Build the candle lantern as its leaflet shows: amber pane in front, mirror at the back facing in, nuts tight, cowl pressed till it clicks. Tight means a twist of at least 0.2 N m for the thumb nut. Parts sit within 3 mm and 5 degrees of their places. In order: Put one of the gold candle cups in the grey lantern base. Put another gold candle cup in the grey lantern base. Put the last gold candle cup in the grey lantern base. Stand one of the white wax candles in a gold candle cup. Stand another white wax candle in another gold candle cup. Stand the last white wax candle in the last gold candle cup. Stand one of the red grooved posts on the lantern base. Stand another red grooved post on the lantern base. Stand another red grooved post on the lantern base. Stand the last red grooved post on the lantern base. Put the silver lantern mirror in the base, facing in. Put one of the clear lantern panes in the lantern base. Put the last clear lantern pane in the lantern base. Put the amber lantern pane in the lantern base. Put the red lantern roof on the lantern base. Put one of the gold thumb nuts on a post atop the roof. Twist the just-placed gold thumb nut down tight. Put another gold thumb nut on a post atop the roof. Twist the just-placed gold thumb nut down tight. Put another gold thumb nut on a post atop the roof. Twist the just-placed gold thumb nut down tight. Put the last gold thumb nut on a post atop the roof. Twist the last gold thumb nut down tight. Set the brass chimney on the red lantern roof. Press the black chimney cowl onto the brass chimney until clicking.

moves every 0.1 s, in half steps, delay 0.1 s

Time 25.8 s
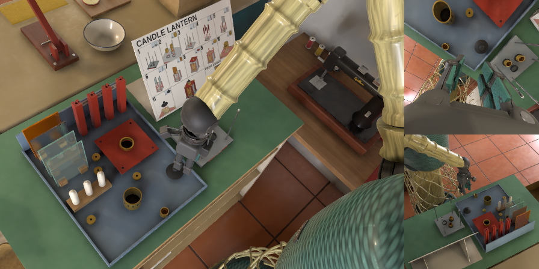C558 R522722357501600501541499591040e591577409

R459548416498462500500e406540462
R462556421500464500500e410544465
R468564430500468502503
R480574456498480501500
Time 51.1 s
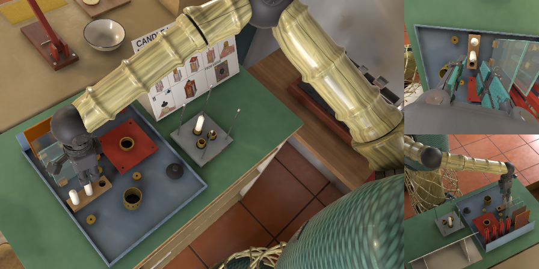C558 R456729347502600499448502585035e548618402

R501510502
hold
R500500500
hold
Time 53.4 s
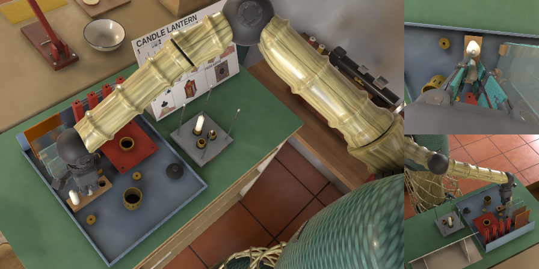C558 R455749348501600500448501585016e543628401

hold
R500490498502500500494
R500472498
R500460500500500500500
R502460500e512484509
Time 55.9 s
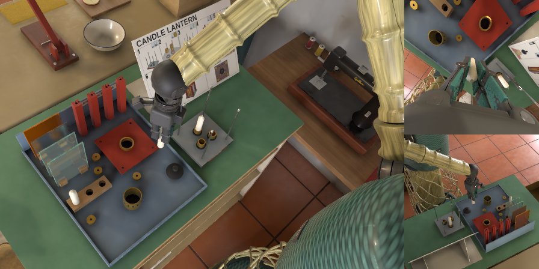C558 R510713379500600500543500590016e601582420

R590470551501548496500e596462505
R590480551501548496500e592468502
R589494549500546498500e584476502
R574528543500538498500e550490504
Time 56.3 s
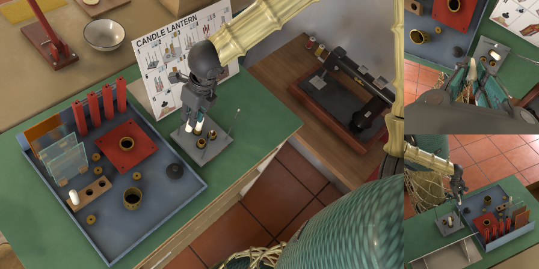C558 R527708389501600499569500573016e617577422

R557566535500530498500e509504506
R532592520500518498500e465518508
R511598507500508498500e436526507
R502588500e433528506
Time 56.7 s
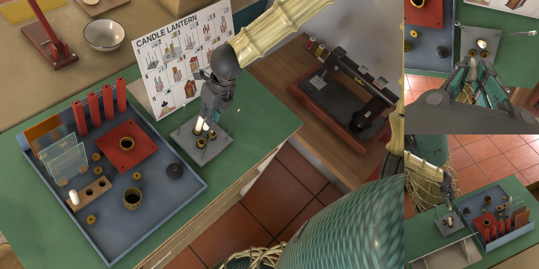C558 R540720397501600499583500555016e620578424

R500572500e443526504
R500546498e463516501
R502524499e482508500
Re494502500
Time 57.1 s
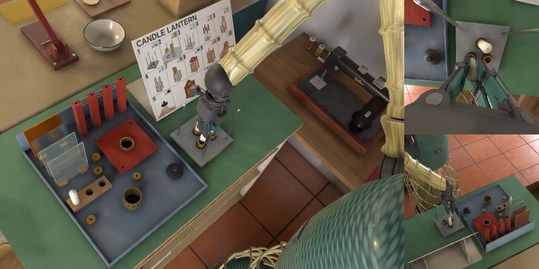C558 R540736397502600499584499555016e608583424

hold
R498500500
hold
hold
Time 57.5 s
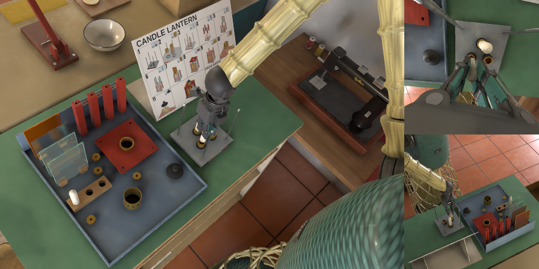C558 R541737397502600499584499554016e607584425

hold
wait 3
R500502498
R500506498502500500500
R499510498
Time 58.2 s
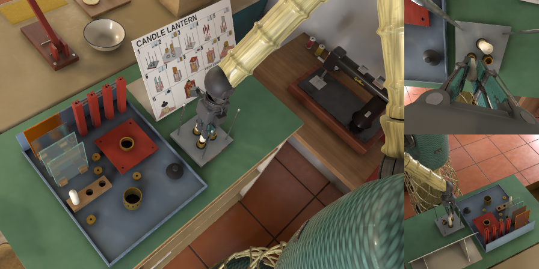C558 R540738397502600499584499555016e607584425

R499510498
R500508500
R500508500
R500510500e495508503
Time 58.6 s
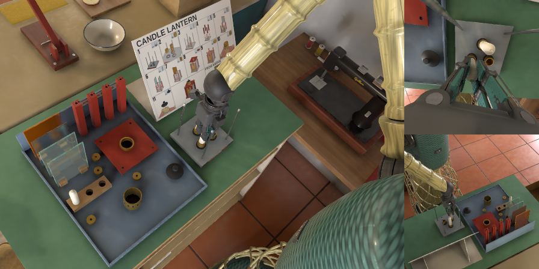C558 R540740396502600500584499555016e604584424

R500510500e495508503
R500510500e494506500
R500510500e492504500
R500510498e490504500
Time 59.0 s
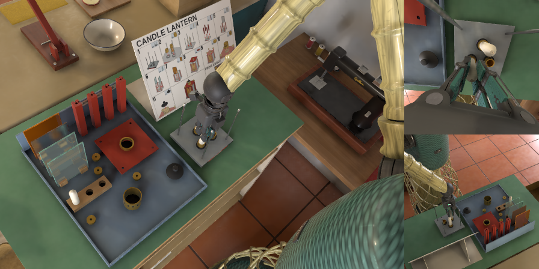C558 R540743397502600500584499555016e602586424

R500510498e490504500
R500510500e492506500
R498508500e492506500
R498506500e494504500
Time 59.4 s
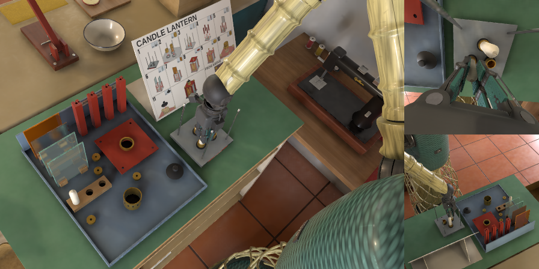C558 R540745397502600500584499555016e601586424

R500504500
hold
hold
R500500500500500500513
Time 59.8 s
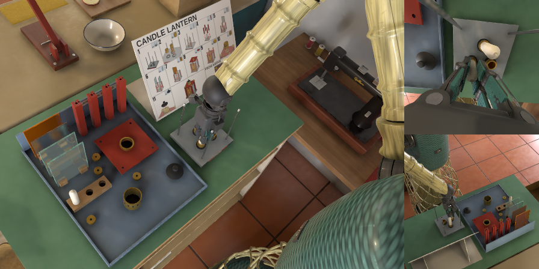C558 R540746397502600500584499555016e600587424

hold
hold
hold
R500490498
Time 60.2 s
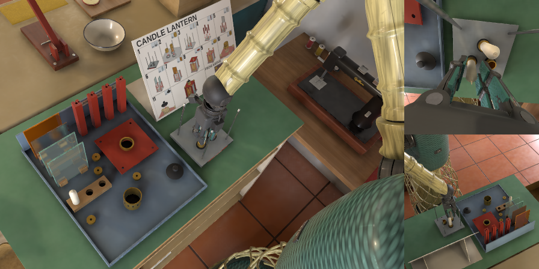C558 R540746397502600500584499555029e600587424

R500466498
R497440497e546474499
R492418492e556470497
R477416484500498500500e544470490
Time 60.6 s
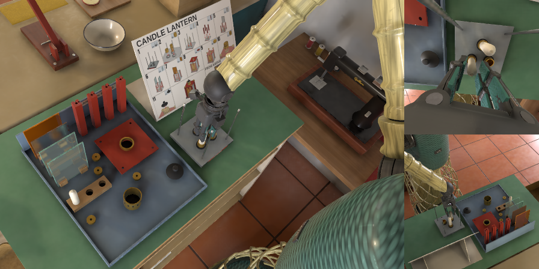C558 R540738396501600500584499554029e605583424

R452434470500494498500e502482484
R428460457500490498500e462496480
R414484450500490500500e432506475
R410498447500490500500e419514476
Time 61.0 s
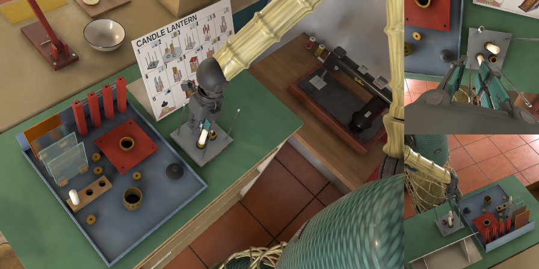C558 R530724390502600500581498558029e607579420

R412502447498490500500e417520475
R412502447498490500503e422522474
R412502447500488502500e424524473
R412504447500488502500e427526472
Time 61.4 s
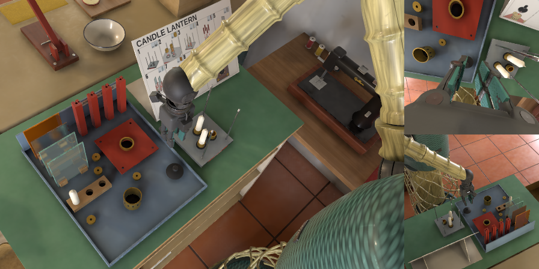C558 R509724377503600500576498565032e585584412

R412504447500490502500e427528470
R410502447500490502500e430530468
R412502447500490502500e432530467
R412502447500490502500e434532465
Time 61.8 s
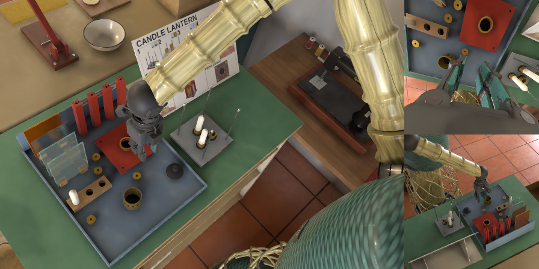C558 R491724367502600500571498570032e573589407

R412502449500490500500e435534461
R412502449500488500500e436536459
R412502447500488502500e438538460
R412502447501490502503e440540458
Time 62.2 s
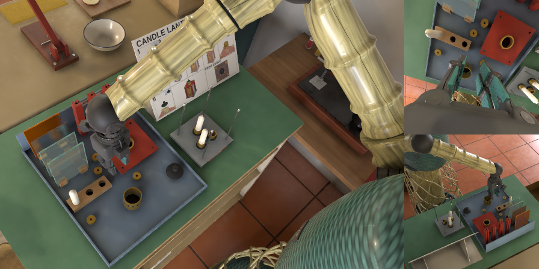C558 R472725355503600500565498576032e558597398

R414502448501490502503
R421508454500490502503
R435520461500492502503
R455530474500496502503e465540475
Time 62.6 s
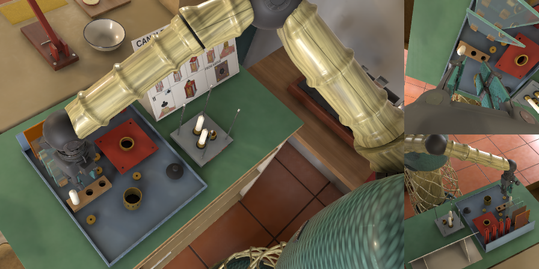C558 R453725344503600501559498581032e545606388

R480528489500498502503e480528491
R496520499e494512500
Re498504501
R502504500
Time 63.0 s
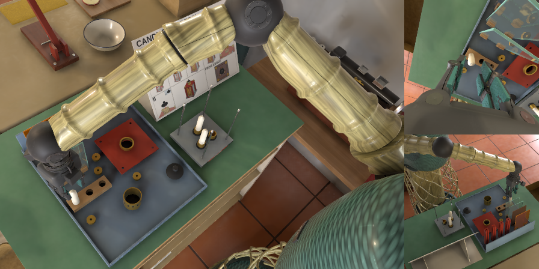C558 R447731340502600500557498582035e540612384

hold
hold
hold
R500520500500500502500
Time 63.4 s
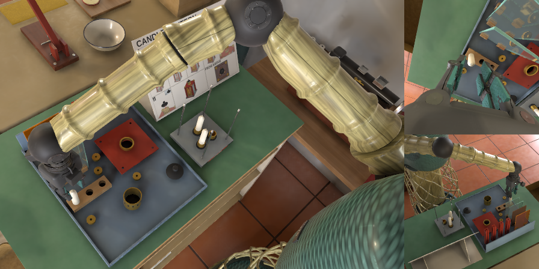C558 R447732340502600500557499582035e540612385

R500542498
R500550498500500502500e487526501
R500548500e489526501
R502546500e488526499
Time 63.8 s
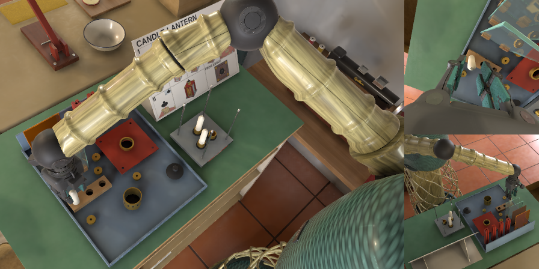C558 R447740340501600500557500582035e537618384

R500542500e488524497
R500530500e492516498
R500518498e496510499
Re500502500
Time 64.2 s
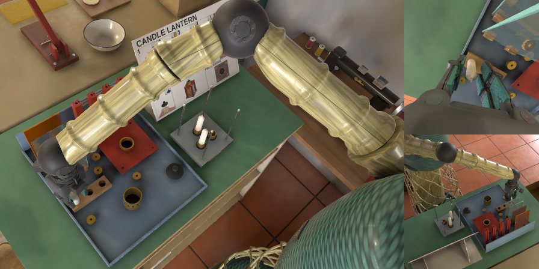C558 R447749340501600500557500582035e535622384

hold
R500500500502500500476
R500500500
hold
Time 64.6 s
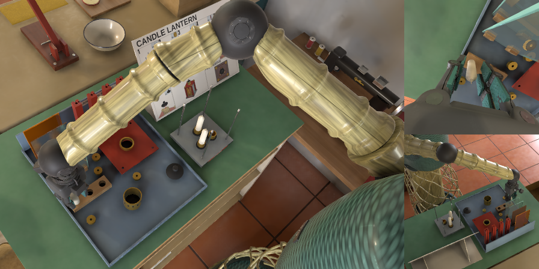C558 R447749340500600500557499582033e535622384

hold
R500496500
R500482500500500500493
R500464500
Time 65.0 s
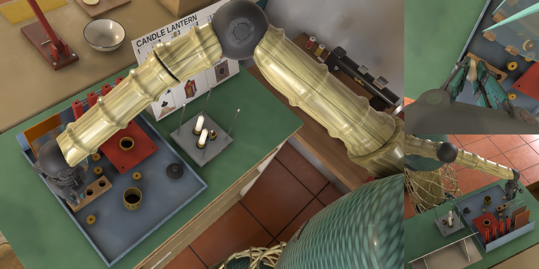C558 R447749340500600501557499582016e535621383

R500458500500500500504
R502464499e510486509
R500480498e506494508
Re501500502
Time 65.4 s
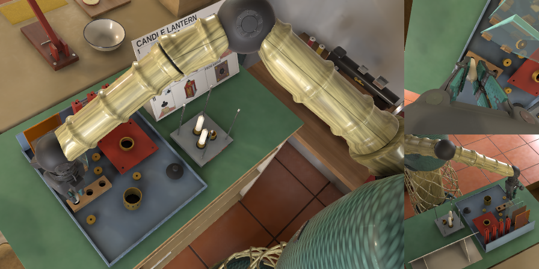C558 R447741340500600501557499582016e538617384

hold
hold
hold
hold
R509474506500498500500
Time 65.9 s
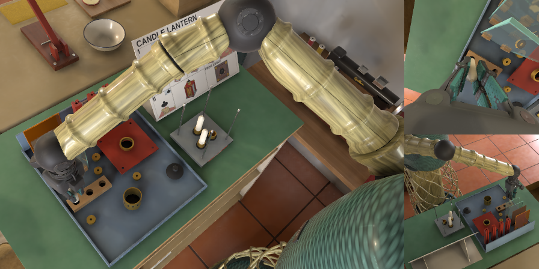C558 R447740340500600501557499582016e538617385

R521450514500496500500
R549448529498490500500
R574462543498482500500e558456556
R585472554500480500500e568458566
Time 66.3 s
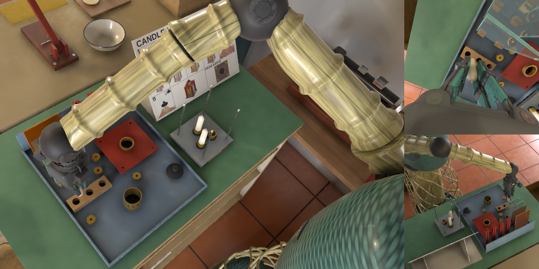C558 R453732343500600501554500584016e543609389

R587476555500480498500e570464565
R587478555500478498500e571466561
R590480553500478498500e576470560
R589478555500478498500e578472559
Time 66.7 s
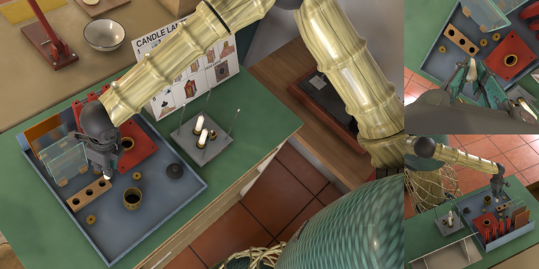C558 R471727355499600500539500592016e559600403

R589480557500478498500e581476557
R589478557500480498500e585480556
R589478555500480498500e589484555
R590478553500478498500e592486552
